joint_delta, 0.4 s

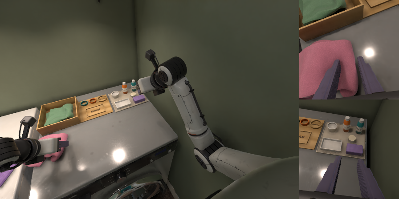R joints 33 13 -10 119 11 -104 15, 575 -232 183, 71 1 -71, 1 -100 0, 36. L joints 88 45 -111 104 -132 48 -115, 578 177 26, 56 -14 -82, -26 -97 -1, 38. Torso joints 394. Head -27 40. Camera 144 -39 523, 68 -35 -64, -46 -89 0

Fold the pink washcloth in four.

R502500500498500500500500 L494501499496499491500466 E501499
